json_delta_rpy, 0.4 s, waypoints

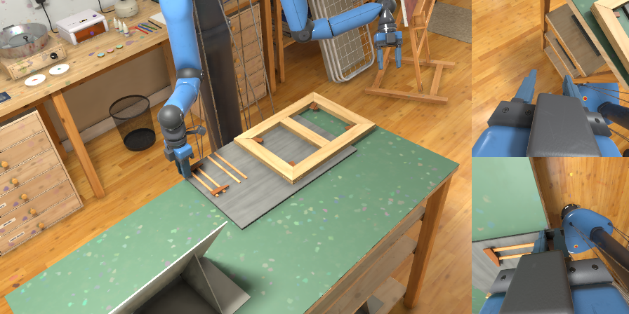R 321 -420 29, 0 0 -100, -100 -6 0, 17. L 418 455 95, 50 -36 -79, -59 -81 0, 55. Base. Camera 1387 -829 1028, -66 38 -65, 58 81 -11

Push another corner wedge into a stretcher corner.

{"right": {"position": {"x": 0.7, "y": 3.1, "z": 6.1}, "rotation": {"roll": 0.0, "pitch": 0.0, "yaw": 1.5}, "grip": 0.16}, "left": {"position": {"x": 0.0, "y": 0.2, "z": -0.1}}}
